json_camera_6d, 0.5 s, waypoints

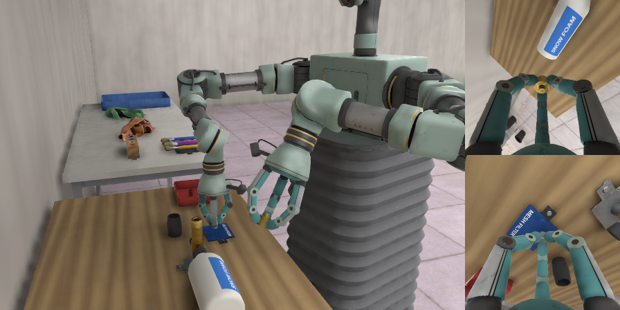R -50 187 1154, 1 95 31, -88 16 -45, 7, tips 0 -11 145, 10 6 146, -10 6 146. L 62 121 771, -40 92 0, 15 6 99, 18, tips 0 17 146, 15 -9 146, -14 -9 146. Base. Camera 1433, -1 -95 -31
{"right": {"position": [-0.050, 0.187, 1.154], "rotation": [0.479, 0.263, -0.837, -0.878, 0.159, -0.452], "gripper": 0.007, "thumb": [0.000, -0.011, 0.145], "index": [0.010, 0.006, 0.146], "middle": [-0.010, 0.006, 0.146]}, "left": {"position": [0.062, 0.121, 0.771], "rotation": [-0.902, -0.398, 0.165, 0.152, 0.065, 0.986], "gripper": 0.018, "thumb": [0.000, 0.017, 0.146], "index": [0.015, -0.009, 0.146], "middle": [-0.014, -0.009, 0.146]}, "base": [0.000, 0.000, 0.000]}

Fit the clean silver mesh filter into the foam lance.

{"right": {"position": [-0.059, 0.087, 1.093], "rotation": [0.479, 0.264, -0.837, -0.878, 0.160, -0.452], "gripper": 0.014, "thumb": [0.000, 0.009, 0.133], "index": [-0.017, -0.009, 0.125], "middle": [0.016, -0.009, 0.125]}, "left": {"position": [0.062, 0.121, 0.771], "rotation": [-0.905, -0.391, 0.166, 0.154, 0.064, 0.986], "gripper": 0.003, "thumb": [0.001, 0.000, 0.138], "index": [-0.015, 0.005, 0.126], "middle": [0.015, 0.004, 0.126]}, "base": [0.000, 0.000, 0.000]}
